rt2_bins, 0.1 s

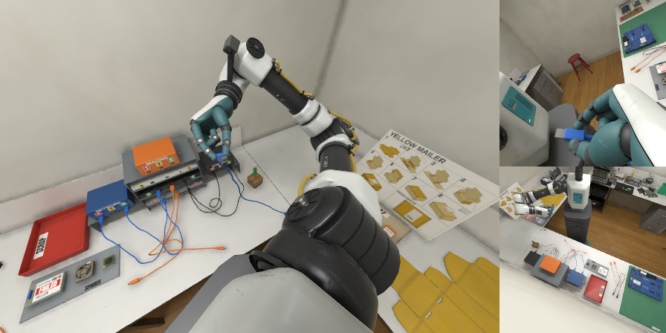R 247 -214 514, -82 42 -39, 48 87 -7, 1, tips 16 36 125, 20 59 126, 7 45 63, -10 43 56, -22 42 50. Base. Head -50 48. Camera 42 -66 748, 43 -51 -75, -77 -64 0

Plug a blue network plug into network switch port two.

0 133 135 140 128 125 117 255 128 128 128 128 128 128 128 128 128 128 128 128 128 128 128 128 128 128 128 128
